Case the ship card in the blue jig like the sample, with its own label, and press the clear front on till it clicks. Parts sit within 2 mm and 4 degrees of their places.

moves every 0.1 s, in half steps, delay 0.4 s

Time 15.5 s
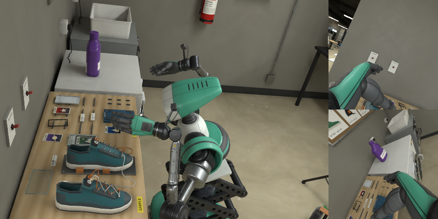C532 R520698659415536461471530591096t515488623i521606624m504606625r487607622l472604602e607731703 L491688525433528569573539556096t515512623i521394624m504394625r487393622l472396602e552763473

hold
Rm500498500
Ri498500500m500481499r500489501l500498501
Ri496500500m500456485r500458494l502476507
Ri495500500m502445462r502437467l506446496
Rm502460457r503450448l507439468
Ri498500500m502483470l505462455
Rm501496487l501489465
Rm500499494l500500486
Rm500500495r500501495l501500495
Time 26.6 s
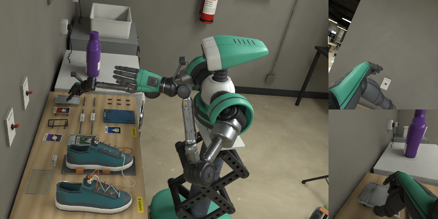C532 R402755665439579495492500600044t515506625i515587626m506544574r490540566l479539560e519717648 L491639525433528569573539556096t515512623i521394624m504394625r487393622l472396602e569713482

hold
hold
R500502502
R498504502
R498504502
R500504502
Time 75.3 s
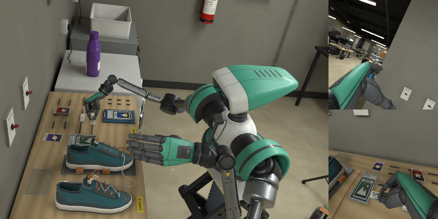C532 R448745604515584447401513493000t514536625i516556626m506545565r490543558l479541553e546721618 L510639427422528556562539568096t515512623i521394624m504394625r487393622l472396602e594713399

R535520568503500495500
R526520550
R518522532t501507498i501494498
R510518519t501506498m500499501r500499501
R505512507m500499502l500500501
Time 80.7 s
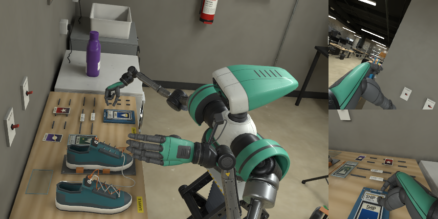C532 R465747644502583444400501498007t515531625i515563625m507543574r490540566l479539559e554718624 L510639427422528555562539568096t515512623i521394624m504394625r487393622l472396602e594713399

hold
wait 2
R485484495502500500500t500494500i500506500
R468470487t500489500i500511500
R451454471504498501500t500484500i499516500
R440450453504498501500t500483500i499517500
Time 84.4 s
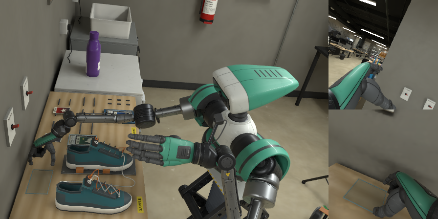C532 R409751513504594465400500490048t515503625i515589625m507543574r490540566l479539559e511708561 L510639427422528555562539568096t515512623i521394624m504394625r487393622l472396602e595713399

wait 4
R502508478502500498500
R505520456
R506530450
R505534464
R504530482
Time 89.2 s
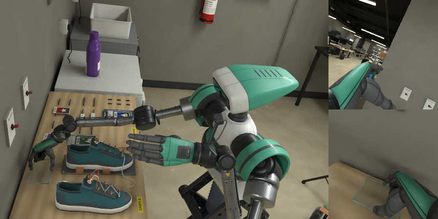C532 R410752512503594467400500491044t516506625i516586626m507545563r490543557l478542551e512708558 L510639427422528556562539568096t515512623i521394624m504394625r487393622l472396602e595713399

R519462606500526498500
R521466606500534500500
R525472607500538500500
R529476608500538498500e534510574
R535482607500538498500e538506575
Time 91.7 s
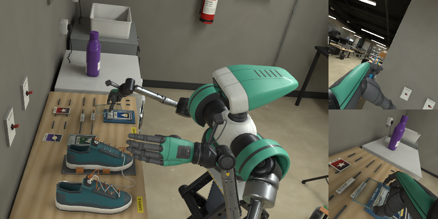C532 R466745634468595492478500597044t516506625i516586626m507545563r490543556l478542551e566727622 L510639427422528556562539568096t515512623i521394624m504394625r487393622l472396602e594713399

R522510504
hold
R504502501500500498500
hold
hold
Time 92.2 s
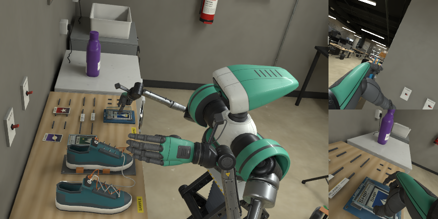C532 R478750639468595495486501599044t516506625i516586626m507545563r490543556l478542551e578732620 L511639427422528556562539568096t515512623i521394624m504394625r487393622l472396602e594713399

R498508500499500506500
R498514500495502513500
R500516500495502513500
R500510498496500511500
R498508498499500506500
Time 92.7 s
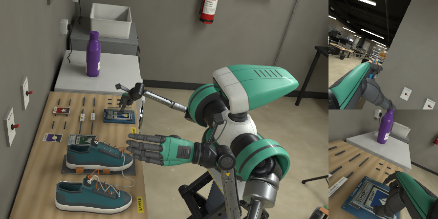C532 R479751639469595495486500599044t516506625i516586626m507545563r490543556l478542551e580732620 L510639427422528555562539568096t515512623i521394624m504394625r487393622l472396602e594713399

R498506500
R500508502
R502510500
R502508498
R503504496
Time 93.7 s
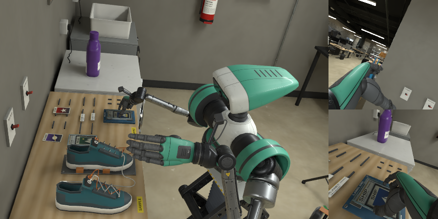C532 R478756639461592493487502599044t516506625i516586626m507545563r490543556l478542551e584736616 L511639427422528555562539568096t515512623i521394624m504394625r487393622l472396602e594713399

R502506498502500502500e510498502
R502506498504500503500
R502508500504500503500
R500508502
R498508502
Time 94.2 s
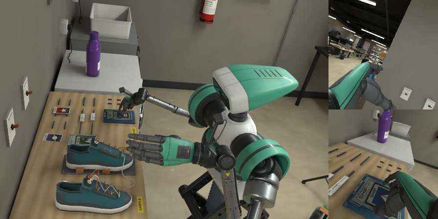C532 R479756638459591493487501599044t517506625i516586626m507545563r490543556l478542551e585736615 L510639427422528555562539568096t515512623i521394624m504394625r487393622l472396602e594713399

R498508502
hold
hold
R500512502
R500516502
R502522500
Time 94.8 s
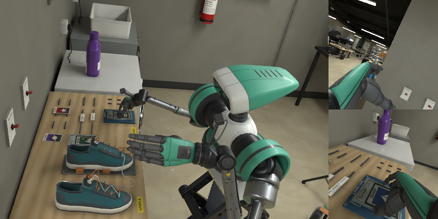C532 R479756638458590495487499599044t517506625i516586626m507545563r490543556l478542551e586736616 L511639427422527556562539568096t515512623i521394624m504394625r487393622l472396602e594713399

R502528500
R502532500
R502536500
R502538502
R502540502
R502540502
hold
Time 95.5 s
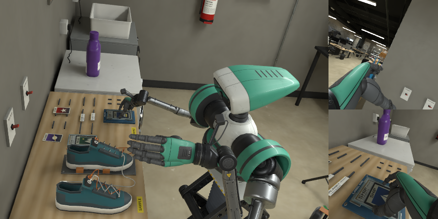C532 R479756638456590496486498599044t519506625i517586626m507545563r490543556l478542551e587736615 L511639427421527556562539568096t515512623i521394624m504394625r487393622l472396602e594713399

R500542502
R500544502
hold
hold
hold
R500522500499502496500t496508500i498491500
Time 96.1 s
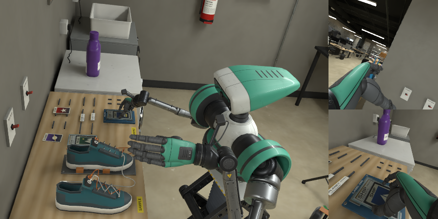C532 R480757638455589495486498599044t520506625i518586626m507545563r490543556l478542551e588737615 L512639426421527556562539568096t515512623i521394624m504394625r487393622l472396602e594713399

R500502500500500500500t496501501i498499501m500499504r500499502l500500502
R498498502t495493500i497507500m500500506r500498506l501497505
Rt496490500i498510500m500498508r500498508l501497507
Rt496489499i499512499m500499507
Rt496490499m500500505r500500504l500500504
R500496500t496493498i500501499l500500502
R500488500t499499500
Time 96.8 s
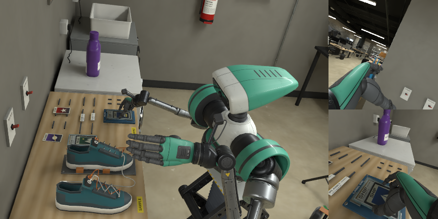C532 R479756638455589495485498599044t519506625i516586626m507544567r490541559l478541553e589737614 L510639427422528556562539568096t515512623i521394624m504394625r487393622l472396602e594713399

R500472500t501502500i500499500
R500458500
R500436502e484486517
R500420502t500501500e477480522
R498410502e470478525
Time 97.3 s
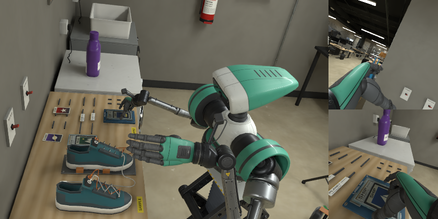C532 R480755638455589495486498599061t514494624i515597625m507544574r490541566l479539560e588737614 L510639427422528555562539568096t515512623i521394624m504394625r487393622l472396602e594713399

R498412500e465480521
R500424500e468482518
R500440500e475484513
R500466500e486490509
hold
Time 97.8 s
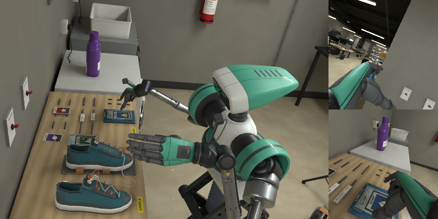C532 R480739638455589496486498599058t515497624i515597625m507544574r490541566l479539560e583733618 L511639427422528555562539568096t515512623i521394624m504394625r487393622l472396602e594713399

hold
R498500500
hold
hold
hold
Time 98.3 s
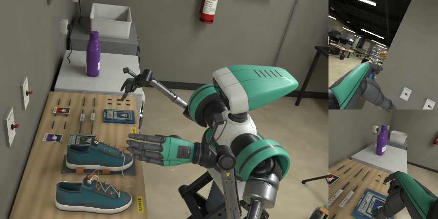C532 R480726638455589496486498599058t515497624i515597625m507544574r490541566l479539560e578730621 L511639427422528556562539568096t515512623i521394624m504394625r487393622l472396602e594713399

hold
hold
hold
hold
hold
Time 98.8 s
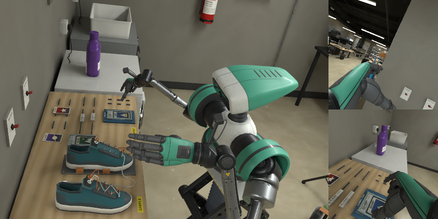C532 R480726638455589496486498599058t515497624i515597625m507544574r490541566l479539560e578730621 L511639427422528555562539568096t515512623i521394624m504394625r487393622l472396602e594713399

hold
hold
hold
hold
hold
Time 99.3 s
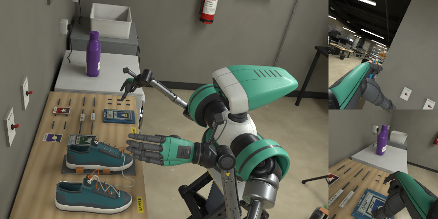C532 R480727638455589496486498599058t515497624i515597625m507544574r490541566l479539560e578730621 L510639427422528555562539568096t515512623i521394624m504394625r487393622l472396602e594713399

done
